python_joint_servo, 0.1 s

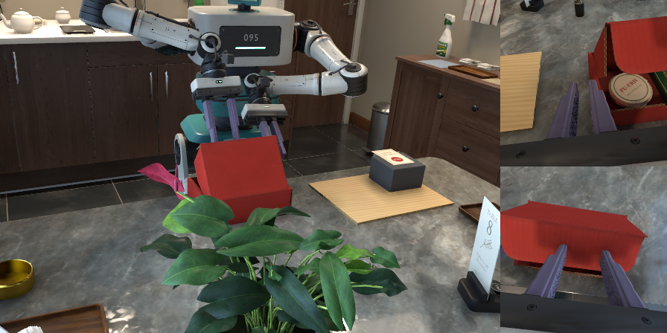R joints 121 48 -118 131 71 -66 82, 464 -169 181, 51 5 -86, 10 -99 0, 51. L joints 77 7 -105 123 18 -110 118, 442 -5 120, 84 1 -54, 6 -100 8, 16. Torso joints 303. Base. Camera 1671 -544 660, -86 32 -40, 33 94 5
right.servo_j([2.105, 0.839, -2.059, 2.289, 1.233, -1.156, 1.426])
right.gripper.move(0.051)
left.servo_j([1.340, 0.128, -1.840, 2.147, 0.312, -1.926, 2.056])
left.gripper.move(0.016)
torso.move(0.303)
base.move(0.000, 0.000, 0.000)

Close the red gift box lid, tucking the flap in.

right.servo_j([2.102, 0.841, -2.062, 2.283, 1.234, -1.152, 1.420])
left.servo_j([1.397, 0.322, -1.716, 2.202, 0.448, -1.696, 1.958])
left.gripper.move(0.010)
